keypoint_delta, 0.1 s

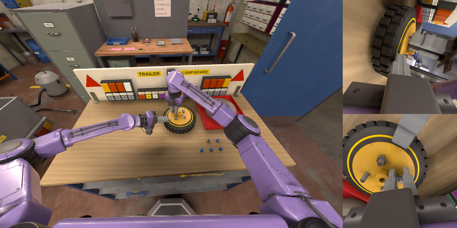R 17 491 466, 0 100 0, -88 0 47, 16. L -31 502 414, 85 36 39, 33 -93 15, 0. Base. Head -1 48. Camera 569, 0 74 67, 100 0 0

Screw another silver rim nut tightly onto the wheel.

R497502505478500500521500501 L501504501500500499496508497 B500500500
